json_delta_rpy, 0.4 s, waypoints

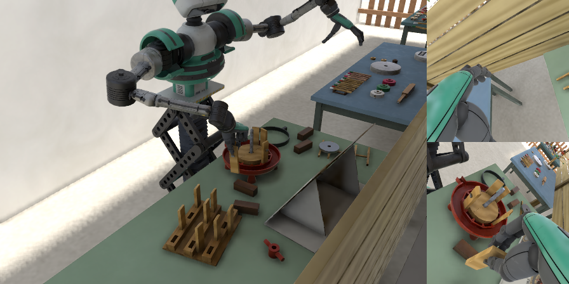R 410 -271 990, 6 4 -100, -18 98 3, 5, tips 15 35 124, 24 55 126, 6 56 125, -10 42 56, -22 42 51. L 485 457 1193, -1 0 -100, -94 -34 1, 96, tips 15 32 111, 21 -125 111, 4 -125 113, -12 -126 108, -30 -122 88. Base. Camera 1064 -1177 1695, -54 66 -52, 78 62 -3

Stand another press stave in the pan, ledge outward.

{"right": {"position": {"x": 5.3, "y": 115.4, "z": -31.7}, "rotation": {"roll": 0.2, "pitch": -1.1, "yaw": 29.5}, "grip": 0.00, "thumb": {"thumb_x": 3.1, "thumb_y": 25.6, "thumb_z": -10.4}, "index": {"index_x": -2.7, "index_y": -12.9, "index_z": -4.9}, "middle": {"middle_x": -0.7, "middle_y": -11.2, "middle_z": -5.9}, "ring": {"ring_x": -0.1, "ring_y": 0.2, "ring_z": -0.1}, "little": {"little_x": 0.4, "little_y": 0.0, "little_z": -0.1}}, "left": {"position": {"x": -0.1, "y": 0.2, "z": -0.5}, "rotation": {"roll": -0.1, "pitch": 0.0, "yaw": 0.0}, "thumb": {"thumb_x": 0.1, "thumb_y": -0.1, "thumb_z": 0.2}, "index": {"index_x": -0.1, "index_y": 0.2, "index_z": 0.5}, "middle": {"middle_x": 0.1, "middle_y": 0.2, "middle_z": -0.7}, "ring": {"ring_x": -0.1, "ring_y": -0.6, "ring_z": 0.1}, "little": {"little_x": 0.0, "little_y": -0.1, "little_z": 0.0}}, "base": {"forward": 0.0, "left": 0.1, "turn_left": 0.0}}
